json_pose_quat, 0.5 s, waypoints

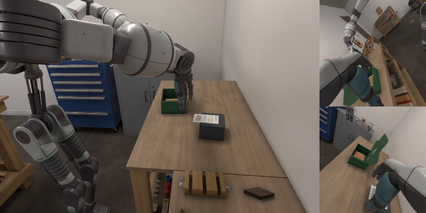R 700 -26 174, 7 0 -100, 18 98 1, 87, tips 22 5 154, 30 112 155, 5 113 155. L 411 395 213, 30 -9 -95, -21 96 -16, 119, tips 21 14 152, 30 -130 153, 6 -130 154. Base. Camera 730 -835 559, -16 88 -45, 99 15 -6
{"right": {"position": [0.700, -0.026, 0.174], "rotation": [0.033, 0.092, 0.995, 0.004], "gripper": 0.087, "thumb": [0.022, 0.005, 0.154], "index": [0.030, 0.112, 0.155], "middle": [0.005, 0.113, 0.155]}, "left": {"position": [0.411, 0.395, 0.213], "rotation": [0.147, -0.119, 0.980, -0.064], "gripper": 0.119, "thumb": [0.021, 0.014, 0.152], "index": [0.030, -0.130, 0.153], "middle": [0.006, -0.130, 0.154]}, "base": [0.000, 0.000, 0.000]}

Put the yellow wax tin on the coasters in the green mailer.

{"right": {"position": [0.785, -0.119, 0.172], "rotation": [0.015, 0.168, 0.986, 0.000], "gripper": 0.081, "thumb": [0.022, 0.007, 0.154], "index": [0.030, 0.110, 0.155], "middle": [0.006, 0.110, 0.155]}, "left": {"position": [0.411, 0.395, 0.214]}}
